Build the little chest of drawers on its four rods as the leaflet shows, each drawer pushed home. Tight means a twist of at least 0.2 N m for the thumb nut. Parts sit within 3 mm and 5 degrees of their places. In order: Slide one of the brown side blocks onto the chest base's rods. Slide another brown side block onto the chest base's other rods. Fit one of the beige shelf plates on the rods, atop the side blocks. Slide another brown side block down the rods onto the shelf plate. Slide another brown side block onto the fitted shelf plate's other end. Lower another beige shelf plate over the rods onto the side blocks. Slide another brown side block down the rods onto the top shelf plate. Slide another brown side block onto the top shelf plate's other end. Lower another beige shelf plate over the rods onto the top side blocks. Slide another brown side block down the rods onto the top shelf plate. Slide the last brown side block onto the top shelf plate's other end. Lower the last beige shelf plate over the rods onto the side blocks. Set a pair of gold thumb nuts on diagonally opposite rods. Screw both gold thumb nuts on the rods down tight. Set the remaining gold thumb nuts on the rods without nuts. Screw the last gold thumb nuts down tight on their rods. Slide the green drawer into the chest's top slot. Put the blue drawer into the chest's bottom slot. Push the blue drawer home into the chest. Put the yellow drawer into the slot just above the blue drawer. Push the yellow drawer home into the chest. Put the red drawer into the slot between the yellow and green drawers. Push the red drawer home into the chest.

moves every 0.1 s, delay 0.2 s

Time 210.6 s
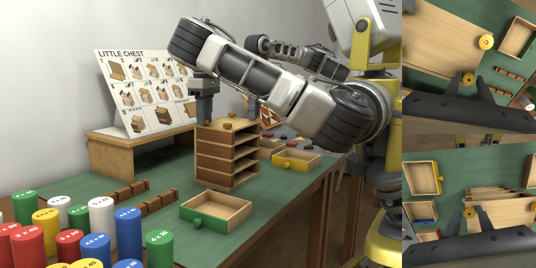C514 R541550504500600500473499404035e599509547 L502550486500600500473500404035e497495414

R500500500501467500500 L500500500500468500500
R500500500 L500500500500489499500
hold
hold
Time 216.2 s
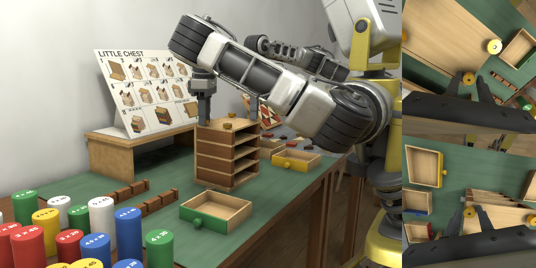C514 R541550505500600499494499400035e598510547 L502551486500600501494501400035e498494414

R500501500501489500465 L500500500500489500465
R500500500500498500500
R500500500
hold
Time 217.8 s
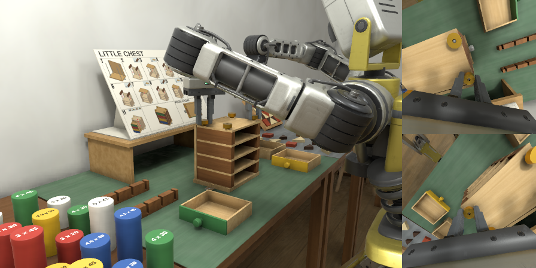C514 R541551504500600500400500495023e601502545 L502551486500600500400500494023e494502415

R501500501500556500500 L500501501500557500500
R501500501500556500500 L501501501500556501500e498506501
R501500501500556500500 L501501501500556501500
R501500501500557500500 L501501500500556500500
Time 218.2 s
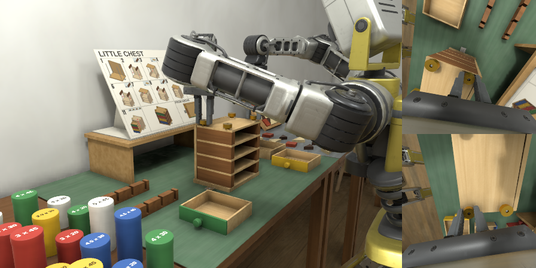C514 R541551504500600500423500564023e602497543 L502551486500600500423500564023e493505415

R501500501500557500500e504486493 L501501500500556500500e499505501
R501500500500556500500 L501501500500557500500
R501500500500556500500 L501501500500557500500
R501500500500556500500e504486491 L501501500500556501500e498505502
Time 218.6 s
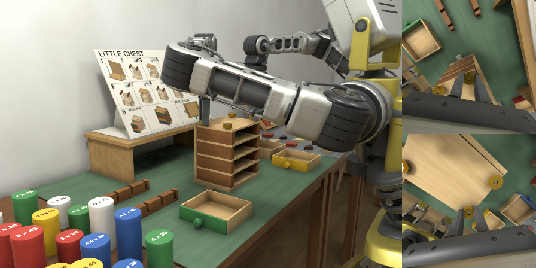C514 R541551505500600500498500600023e604491540 L502551486500600501498499600023e492508416

R501500500500552500500 L501501500500552501500
R501500500500533500500 L501501500500533500500
L501501500500512500500
hold
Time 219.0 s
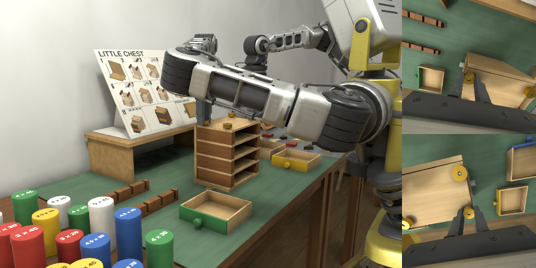C514 R541551505500600500569500572023e605486537 L502551486500600501569500572023e492511416

hold
R501500500500523500500 L501501500499523500500
R501500500500543500500e502488491 L501501500499543500500e500503501
R501500500500532500500 L501501500500532500500
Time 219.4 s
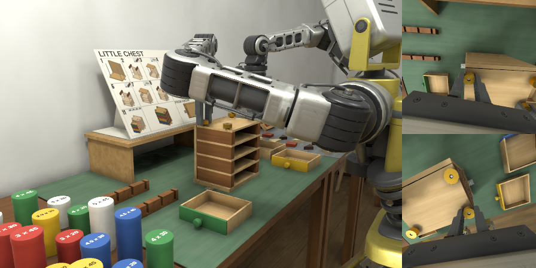C514 R541551505500600500581500558023e605485536 L502551486500600501581500558023e491511416

R501500500500508500512 L501501500500508500512
R501500499500478500500 L501501500500478500500
R501500499500454500500 L500500500500455500500
R500500500500445500500e498513510 L499499500500445500500e501492498
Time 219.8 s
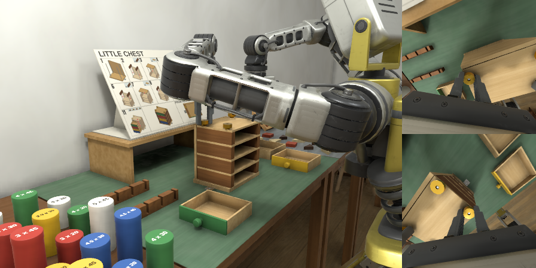C514 R541551504500600500589500547035e605484536 L503551486500600501588500547035e491512416

R499500501500444500500 L500500500500443500500
R500500500500444500500 L500500500500444500500
R500501500500444500500 L500500500500444500500e502493499
R500501500500444500500e498511506 L500500500500443500500
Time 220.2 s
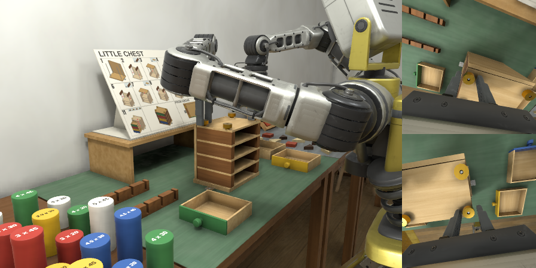C514 R541551505500600500534500594035e604490540 L502551486500600500534500594035e492509416

R500500500500444500500 L500500500500444500500
R500500500500444500500 L500500500500444500500
R500500500500444500500 L500500500500444500500e503490498
R500500500500444500500 L500500500500444500500
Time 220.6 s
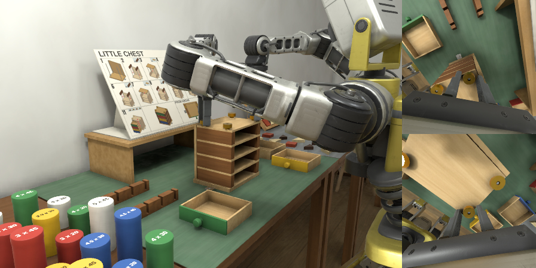C514 R541551504500600500442500582035e603496543 L502551486500600500442500582035e493507416

R500500500500444500500e498509504 L500499500500444500500
R499500501500444500500 L500500500501444500500
R500500500500443500500 L500500500500443500500
R500501500500444500500 L500500500500443500500e504491499
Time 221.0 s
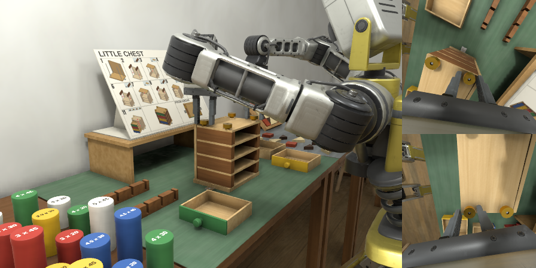C514 R541551505500600500402500521035e601501545 L502551486500600500402500521035e494503415

R500500500500444500500 L500500500500444500500
R500500500500444500500e497507502 L500500500500444500500e504490498
R500500500500444500500 L500500500501444500500
R500500499500443500500 L500500500501444500500
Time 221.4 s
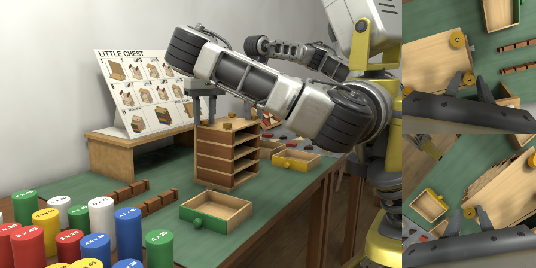C514 R541551505500600500421500439035e600506546 L502551486500600500421500439035e496499415

R500500500501443500500 L500500500500444499500e506490499
R500500500501444500500e497507501 L500499500500444500500
R501500500500448500500 L500499500500448500500
R500500500500468500500 L500500500500468500500
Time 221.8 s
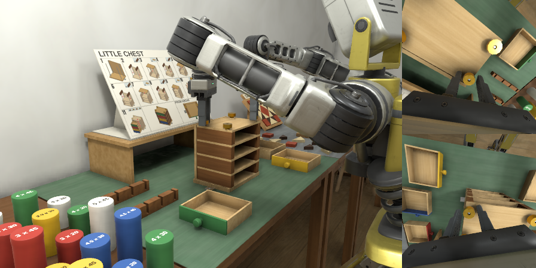C514 R541551505500600500494500400035e598510547 L502551486500600500494500400035e498494414

R500501500500489500465 L500501500500489500465
L500500500500498500500
R500500500
hold
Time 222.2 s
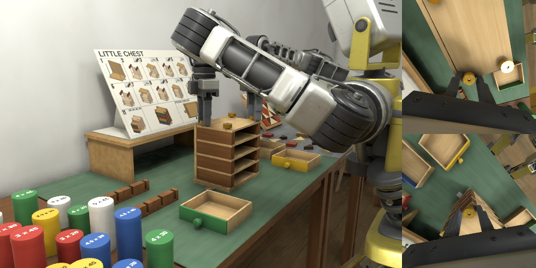C514 R541551505500600500533500406023e598511547 L503551486500600500533500406023e499493414

R500500500500504500500 L500500500501504500500
R500500500500524500500 L500500500500524500500
R500500500500545500500e503491498 L500500500500545500500e496508500
R500500500500554500500 L500500500500555500500
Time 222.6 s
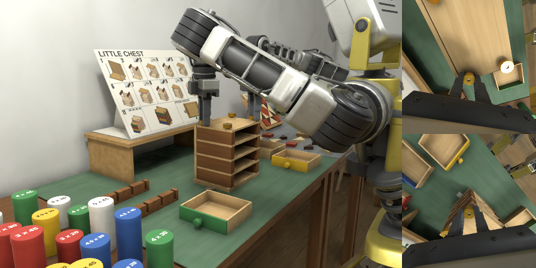C514 R541551505500600500526500404023e598511547 L503551486500600500526500404023e498494414

R500500500500556500500 L500500500500556500500
R500500500500557500500e504490498 L500500500500556500500e495509502
R500500501500557500500 L500500500500556500500
R500500501500556500500 L500500501500556500500e497508502
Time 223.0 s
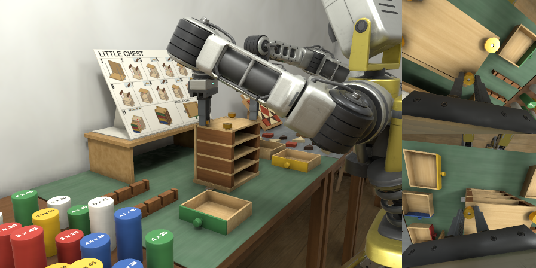C514 R541551504500600500448500415023e599506546 L502551486500600500448500415023e496498414

R500500501500556500500 L500500501500556500500
R500500501500556500500e504488497 L500500501500557500500
R500500501500556500500 L500500501500557500500
R501500501500557500500 L500500501500556501500e498506502
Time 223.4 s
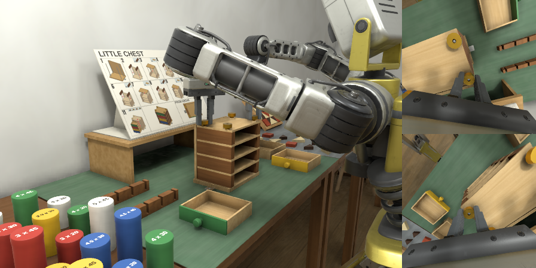C514 R541551504500600500401500484023e601502545 L502551486500600500401500483023e494502415

R501500501500557500500 L501500501500556501500
R501500501500556500500e505488496 L501500501500556501500
R501500501500556500500 L501500501500556500500
R501500501500556500500 L501500501500557500500e499505501
